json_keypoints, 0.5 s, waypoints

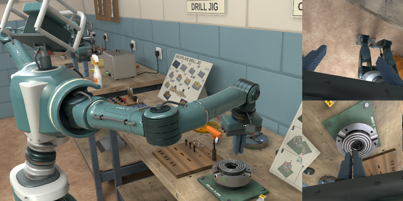R 449 -478 147, 8 20 -98, -93 37 0, 5. L 269 318 312, 0 0 -100, 0 -100 0, 110. Base. Camera -267 -1118 628, 51 80 -31, 83 -55 -7
{"right": {"points": [439.8, -501.7, 264.8, 460.6, -482.9, 147.5, 437.6, -473.7, 147.5]}, "left": {"points": [268.9, 318.2, 431.5, 269.2, 252.9, 311.7, 269.0, 382.9, 311.4]}, "base": [0.0, 0.0, 0.000]}

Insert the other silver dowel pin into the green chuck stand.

{"right": {"points": [442.2, -540.5, 224.7, 453.0, -515.8, 107.3, 433.0, -515.2, 107.3]}, "left": {"points": [269.1, 318.1, 431.6, 269.4, 253.0, 311.7, 269.1, 383.0, 311.5]}, "base": [0.0, 0.1, 0.000]}
